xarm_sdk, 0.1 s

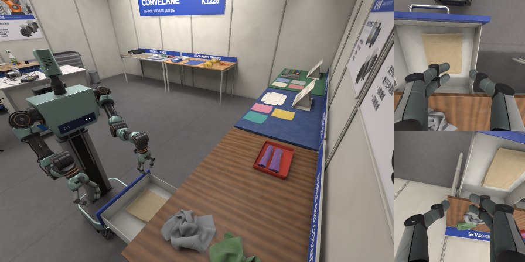R 607 -236 967, 50 1 -86, -24 96 -13, 36, tips 0 -27 146, 12 26 147, -12 26 147. L 635 92 918, 0 1 -100, -2 100 1, 36, tips 0 27 145, 12 -26 147, -12 -26 147. Base. Camera 1348 -382 1716, -48 69 -55, 83 56 -2
right.set_servo_cartesian([606.6, -235.5, 967.4, -171.8, 29.1, -162.2])
right.set_gripper_position(242)
right.move_thumb(0.0, -27.0, 145.6)
right.move_index(11.5, 26.2, 146.8)
right.move_middle(-11.5, 25.7, 147.1)
left.set_servo_cartesian([635.2, 92.2, 918.4, 179.5, 0.2, -179.1])
left.set_gripper_position(240)
left.move_thumb(0.0, 27.0, 145.3)
left.move_index(11.5, -25.7, 146.7)
left.move_middle(-11.5, -25.8, 146.6)
base.move(0.0, 0.0, 0.0)

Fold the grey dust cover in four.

right.set_servo_cartesian([605.8, -235.6, 967.7, -171.8, 29.0, -162.2])
right.set_gripper_position(240)
right.move_thumb(0.0, -27.1, 145.5)
right.move_index(11.5, 26.4, 146.8)
right.move_middle(-11.5, 25.8, 147.0)
left.set_servo_cartesian([634.5, 92.1, 918.8, 179.5, 0.2, -179.0])
left.set_gripper_position(241)
left.move_thumb(0.0, 27.2, 145.0)
left.move_index(11.5, -25.8, 146.7)
left.move_middle(-11.5, -26.4, 146.5)
base.move(2.5, 0.0, 0.0)
